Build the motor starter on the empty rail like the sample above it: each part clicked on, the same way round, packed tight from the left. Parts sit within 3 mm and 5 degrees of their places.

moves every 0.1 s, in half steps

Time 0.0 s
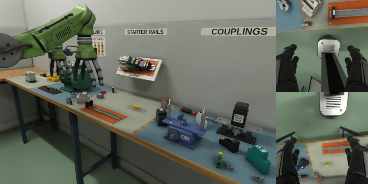C519 R446550434500600500427500569126t518426647i518574647m482574647r482426647e399515380 L390559494500600500573500432126t518574647i518426647m482426647r482574647e330518451

R498500500 L498500500t500499500i500501500m500501500r500499500
R502508509500496500500t500506500i500494500m500494500r500506500 L501502504500492500500t500494500i500506500m500506500r500494500
R508522525500490500500t500512500i500489500m500489500r500511500 L505506514500478500500t500488500i500512500m500512500r500488500
R523530539500480498500t500511500i500489500m500489500r500511500 L509508523500460500500t500489500i500512500m500512500r500488500
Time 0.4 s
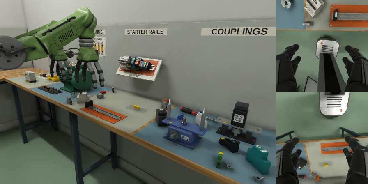C519 R448553437500600500423500564114t518435647i518565647m482565647r482435647e401517381 L391560496500600500580500440114t518565647i518435647m482435647r482565647e331519452

R539528549501472496500t500509499i500489499m500489499r500511499 L512510528500442500500t500491500i500511500m500511500r500489500
R542520546500474498500t500506500i500489500m500489500r500511500 L514512528500432500500t500494500i500511500m500511500r500489500e519508515
R537508534500478498500t500505500i500489500m500489500r500511500 L512512528500430500500t500495500i500511500m500511500r500489500e517500515
R536500521500480498500t500506500i500488500m500488500r500512500 L510510525500440500500t500495500i500511500m500511500r500489500e517504515
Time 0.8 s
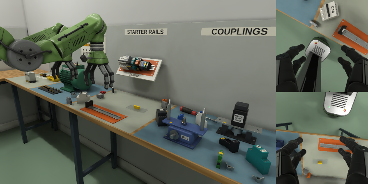C519 R457557446501600499413501549093t518443647i518552647m482552647r482448647e408519390 L394563503500600499599500486092t518556647i518448647m482448647r482552647e336521456

R541498518501476496500t500507500i500496500m500496500r500504500 L507508520502456500500t500493500i500504500m500504500r500496500
R554498516501468496500t500508500i500496500m500496500r500504500 L503504513502474499500t500492500i500504500m500504500r500496500
R567498511501462496500t500508500i500497500m500497500r500503500 L501500504500490498500t500492500i500503500m500503500r500497500
R565498502501464496500t500511500i500477498m500477498r500523498 L500500500t500489500i500523498m500523498r500477498
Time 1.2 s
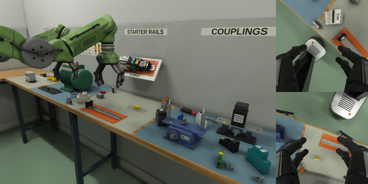C519 R469557449503600500403503526077t518453647i518546647m482546647r482454647e415518397 L395564505500600500600500503077t518547647i518454647m482454647r482546647e338522458

R550498496501470496500t500498500i500498500m500498500r500502500 Lt500501500i500502500m500502500r500498500
R539498491499474496500t500498500i500499500m500499500r500501500 Lt500502500i500501500m500501500r500499500
R536498486499474496500t500498499i500510500m500510500r500490500 Lt500502499i500490500m500490500r500510500
R546498483499466496500t500502500
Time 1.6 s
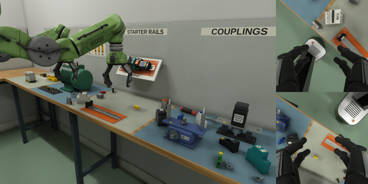C519 R479557447505600500400505505073t518454646i518543647m482543647r482457647e419517399 L395564505500600500600500502073t518546647i518457647m482457647r482543647e338523458

R564498477499456496500i500504500m500504500r500496500 Lt500499500
R574500469497448495500
R577498464495444495500
R578498462495444495500
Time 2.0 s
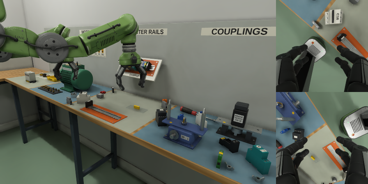C519 R496557441507600500406507465075t518455647i518545647m482545647r482455647e427514400 L395564505500600500600500502075t518546647i518455646m482455646r482545646e338523458

R576498459498442493500
R572498458496442493500
R572498458494442492500
R574498459493444494500
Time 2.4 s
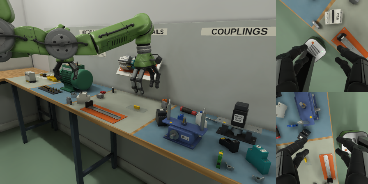C519 R513557432511599501431508428075t518455647i518545647m482545647r482455647e436511400 L395564505500600500600500502075t518546647i518455646m482455646r482545646e338523458

R577498457495444495500
R577498457495444495500
R579498456494446492500
R580496454494448492500
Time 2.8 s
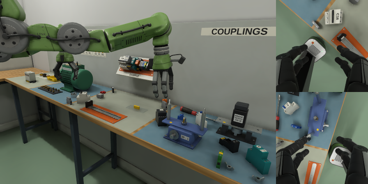C519 R530557422513599501466506406075t518455647i518545647m482545647r482455647e447506399 L395564505500600500600500502075t518546647i518455646m482455646r482545646e338523458

R582496452493450494500
R584498453493454494500
R583498455493460494500
R572496460495468495500
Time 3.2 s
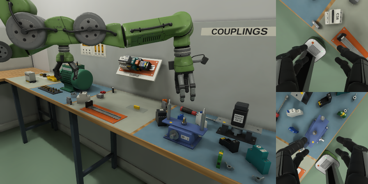C519 R549557413515599501498501400075t518455647i518545647m482545647r482455647e462499397 L395564505500600500600500502075t518546647i518455646m482455646r482545646e338523458

R555496470497476495500
R532496481497486495500
R510496492e511502499
Re502508500
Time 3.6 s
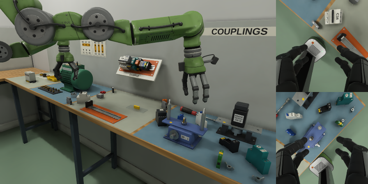C519 R555557409517599501507500400075t518455647i518545647m482545647r482455647e468496396 L395564505500600500600500502075t518546647i518455646m482455646r482545646e338523458

hold
hold
hold
hold
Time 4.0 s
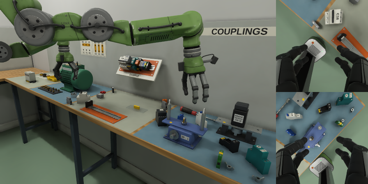C519 R555557409517599501507500400075t518455647i518545647m482545647r482455647e468497396 L395564505500600500600500502075t518546647i518455646m482455646r482545646e338523458

R496498501 L496500499
hold
hold
hold
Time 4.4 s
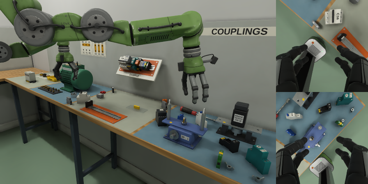C519 R555557409517598501507500400075t518455647i518545647m482545647r482455647e468497396 L395564505500600500600500502075t518546647i518455646m482455646r482545646e338523458

B504500501
B513500505
B524500510
L502502507 B535500514
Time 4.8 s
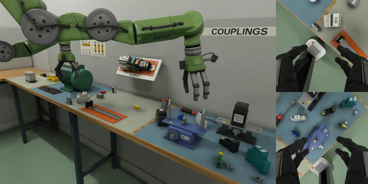C519 R559556417518598502509500400075t518455647i518545647m482545647r482455647e472497401 L397563510501600500600499504075t518546647i518455646m482455646r482545646e341523461

B542500516
B546500517
B544499517
B539499515
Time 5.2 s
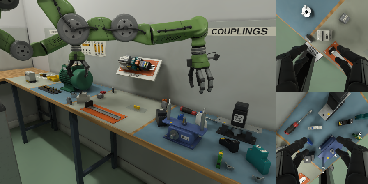C519 R573558444517599502514499401075t518455647i518545647m482545647r482455647e485497421 L406564528500600499600500510075t518546647i518455646m482455646r482545646e351523475

B531500512
B520500508
hold
hold
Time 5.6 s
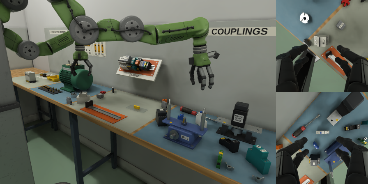C519 R577557453517599502516499401075t518455647i518545647m482545647r482455647e490497431 L408564534500600500599500511075t518546647i518455646m482455646r482545646e355523481

hold
hold
hold
hold
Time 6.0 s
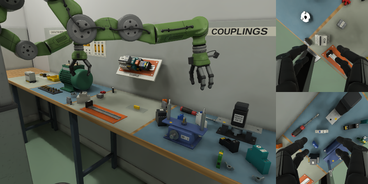C519 R576557452517598503516500401075t518455647i518545647m482545647r482455647e490497431 L408564533500600500599500511075t518546647i518455646m482455646r482545646e355523481

hold
hold
hold
hold
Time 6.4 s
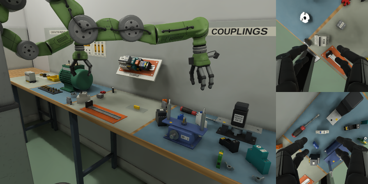C519 R576557452517598503516500401075t518455647i518545647m482545647r482455647e490497431 L408564533500600500599500511075t518546647i518455646m482455646r482545646e355523481

hold
R498508501e503508503 L498510501e503510503
R499524504e501524502 L500526502e503524503
R498538501e502538500 L500540502e501538502
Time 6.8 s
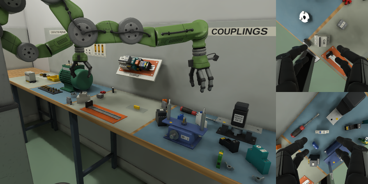C519 R576561452517598503516500401075t518455647i518545647m482545647r482455647e491499431 L408568533500600500599500511075t518546647i518455646m482455646r482545646e355525481

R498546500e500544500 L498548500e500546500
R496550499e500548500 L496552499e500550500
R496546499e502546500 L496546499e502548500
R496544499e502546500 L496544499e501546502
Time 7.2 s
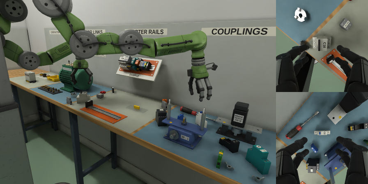C519 R576572452517598503516500401075t518455647i518545647m482545647r482455647e490509431 L408579533500600500599500511075t518546647i518455646m482455646r482545646e355536481

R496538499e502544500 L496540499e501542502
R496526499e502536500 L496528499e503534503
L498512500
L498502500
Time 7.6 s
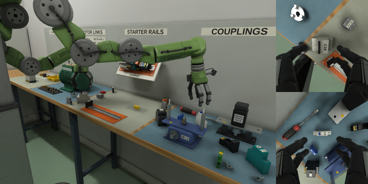C519 R576577452517598503516500401075t518455647i518545647m482545647r482455647e490517431 L408584533500600500599500511075t518546647i518455646m482455646r482545646e355543481

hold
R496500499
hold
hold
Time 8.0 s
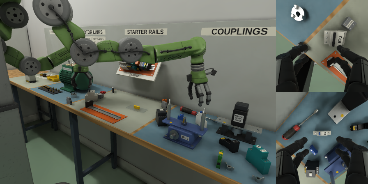C519 R576577452517598503516500401075t518455647i518545647m482545647r482455647e490517431 L408584533500600500599500511075t518546647i518455646m482455646r482545646e355543481

hold
L512502511
L529504524
L543508533
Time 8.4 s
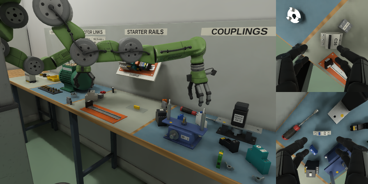C519 R576577452517598503516500401075t518455647i518545647m482545647r482455647e490517431 L412584537500600500599500511075t518546647i518455646m482455646r482545646e358543484

L546514538
L534518529
L520518517
L507510506
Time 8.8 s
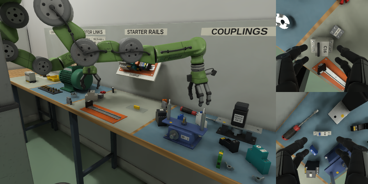C519 R576577453517598503516500401075t518455647i518545647m482545647r482455647e490517431 L420588542500600499599500511075t518546647i518455646m482455646r482545646e365544490

hold
hold
hold
L496518501500498500500t500497500i500503500m500503500r500497500
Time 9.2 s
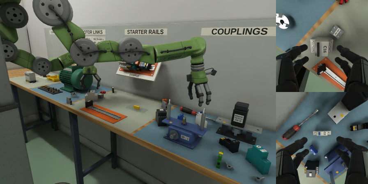C519 R576577452517598503516500401075t518455647i518545647m482545647r482455647e490517431 L420589542500600500599500511075t518546647i518455646m482455646r482545646e365544490

L496534501t500492500i500509500m500509500r500491500
L496536501t500488500i500512500m500512500r500488500
L496530499t500488500i500512500m500512500r500488500
L496524499t500488500i500512500m500512500r500488500
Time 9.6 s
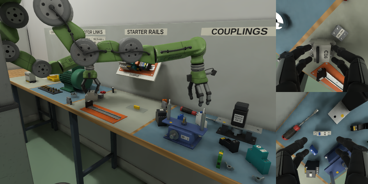C519 R576577452517598503516500401075t518455647i518545647m482545647r482455647e490517431 L419596542500600500599500512050t518533647i518467646m482467646r482533646e365548490

L496518499t500496499i500506499m500506499r500494499
L496510499t500481494i500526492m500526492r500474492
Lt500467485i500544478m500544478r500455478
Lt500457477i500555464m500555464r500444464
Li500554465
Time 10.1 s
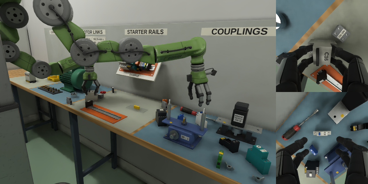C519 R576577452517598503516500401075t518455647i518545647m482545647r482455647e490517431 L419598542500600500599500512038t518527645i518473645m482473645r482527645e364549489

Lt500459478m500554465r500446465
hold
Lt500460479
L496498501
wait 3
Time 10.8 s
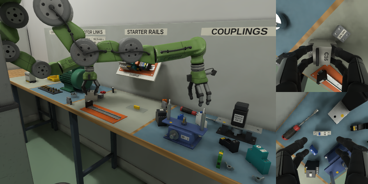C519 R576577452517598503516500401075t518455647i518545647m482545647r482455647e490517431 L419598542500600500599500512037t518527645i518473645m482473645r482526645e364549489

L501478488500496500500
L506456475500492500500
L512442462500482500500
L514440454500474500500
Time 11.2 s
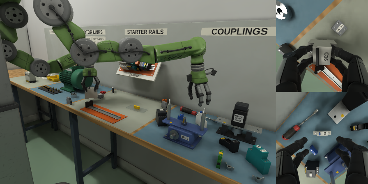C519 R576577452517598503516500401075t518455647i518545647m482545647r482455647e490517431 L421589536500600500598500522037t518527645i518473645m482473645r482526645e364546488

L512452460500476500500
L509464465500480500500
L512466460500474500500
L516464446500464500500
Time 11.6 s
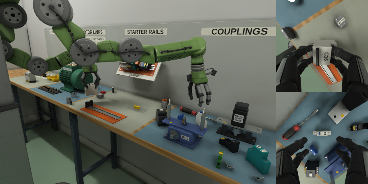C519 R576577452517599503516500401075t518455647i518545647m482545647r482455647e490517431 L424581527500600501591500541037t518527645i518473645m482473645r482526645e364543485

L521472431498458500500
L523486425498458500500
L517500438500464500500
L512512451500474500500
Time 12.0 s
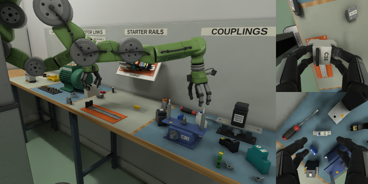C519 R576577452517598503516500401075t518455647i518545647m482545647r482455647e490517431 L429580513499600501576500565037t518527645i518473645m482473645r482526645e363544482

L514522454499476498500
L515528450499474498500
L510528459500480500500
L505528472500486500500
